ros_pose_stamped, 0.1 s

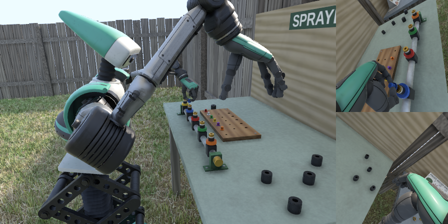R 452 -398 356, 1 0 -100, 100 0 1, 96, tips 15 -12 123, 21 106 124, 4 106 125, -13 107 122, -28 104 102. L 463 338 136, 1 -3 -100, -62 79 -2, 2, tips 18 -34 106, 18 -57 108, 7 -45 63, -10 -42 56, -22 -41 51. Base. Camera 217 -891 485, 9 95 -31, 99 -11 -5
right_pose: {position: {x: 0.4524, y: -0.3978, z: 0.3557}, orientation: {x: 0.707, y: 0.708, z: 0.001, w: 0.003}}
right_gripper: {position: 0.0960}
right_thumb: {thumb_x: 0.0149, thumb_y: -0.0121, thumb_z: 0.1231}
right_index: {index_x: 0.0211, index_y: 0.1057, index_z: 0.1242}
right_middle: {middle_x: 0.0039, middle_y: 0.1063, middle_z: 0.1253}
right_ring: {ring_x: -0.0125, ring_y: 0.1067, ring_z: 0.1216}
right_little: {little_x: -0.0281, little_y: 0.1044, little_z: 0.1022}
left_pose: {position: {x: 0.4633, y: 0.3377, z: 0.1359}, orientation: {x: 0.327, y: -0.945, z: 0.014, w: 0.002}}
left_gripper: {position: 0.0022}
left_thumb: {thumb_x: 0.0181, thumb_y: -0.0336, thumb_z: 0.1062}
left_index: {index_x: 0.0184, index_y: -0.0570, index_z: 0.1081}
left_middle: {middle_x: 0.0067, middle_y: -0.0446, middle_z: 0.0626}
left_ring: {ring_x: -0.0104, ring_y: -0.0421, ring_z: 0.0562}
left_little: {little_x: -0.0217, little_y: -0.0413, little_z: 0.0512}
base: {forward: 0.0000, left: 0.0000, turn_left: 0.000}

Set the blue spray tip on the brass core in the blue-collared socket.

right_pose: {position: {x: 0.4525, y: -0.3976, z: 0.3558}, orientation: {x: 0.707, y: 0.708, z: 0.001, w: 0.003}}
right_thumb: {thumb_x: 0.0149, thumb_y: -0.0120, thumb_z: 0.1231}
right_index: {index_x: 0.0211, index_y: 0.1056, index_z: 0.1242}
left_pose: {position: {x: 0.4642, y: 0.3375, z: 0.1241}, orientation: {x: 0.327, y: -0.945, z: 0.023, w: 0.001}}
left_gripper: {position: 0.0000}
left_thumb: {thumb_x: 0.0183, thumb_y: -0.0383, thumb_z: 0.1034}
left_index: {index_x: 0.0197, index_y: -0.0501, index_z: 0.1043}
left_middle: {middle_x: 0.0068, middle_y: -0.0446, middle_z: 0.0626}
left_ring: {ring_x: -0.0102, ring_y: -0.0419, ring_z: 0.0564}
left_little: {little_x: -0.0212, little_y: -0.0413, little_z: 0.0512}
base: {forward: 0.0001, left: 0.0001, turn_left: 0.000}
